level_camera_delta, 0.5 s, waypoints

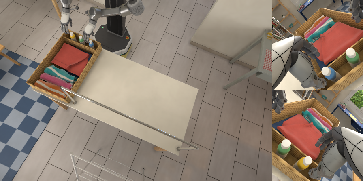R -472 1222 1017, 0 100 -1, -26 -1 -97, 67, tips 12 10 134, 25 93 135, 7 92 135, -11 93 131. L -293 1223 939, -1 100 -1, 51 1 86, 67, tips 12 -9 134, 25 -93 135, 6 -93 135, -12 -93 132. Base. Camera 2218, 10 93 34, 99 -10 0

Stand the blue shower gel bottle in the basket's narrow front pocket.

R494432522496500501519t498489500i499510500m500511500r500511500 L518431511497500502518t499510500i499490500m501490500r500490499 B500500500
